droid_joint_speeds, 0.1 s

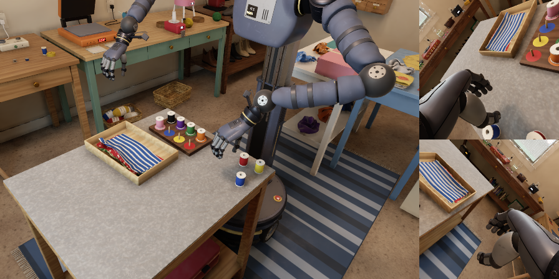R joints 56 84 -90 99 77 -15 4, 479 -439 953, 8 3 -100, 95 28 9, 52, tips 15 13 124, 21 80 125, 3 80 126, -13 80 122, -27 83 109. L joints 47 56 -89 112 24 -41 51, 444 175 885, 0 0 -100, -86 51 0, 47, tips 15 -16 124, 21 -77 125, 4 -78 126, -13 -78 122, -28 -80 109. Torso joints 833. Base. Camera 1101 669 1525, -61 -53 -59, -69 72 7

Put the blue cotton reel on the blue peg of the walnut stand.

[0.00, 0.00, 0.00, 0.01, -0.02, 0.00, 0.02, 0.46, 0.000, 0.000, 0.000, 0.000, 0.000, 0.000, 0.000, 0.000, 0.000, 0.000, 0.000, 0.000, 0.000, 0.000, 0.000, -0.13, 0.31, 0.06, -0.05, -0.04, 0.31, 0.00, 0.51, 0.000, 0.000, 0.000, 0.000, 0.000, 0.000, 0.000, 0.000, 0.000, 0.000, 0.000, 0.000, 0.000, 0.000, 0.000, 0.000, 0.000, 0.000, 0.00]
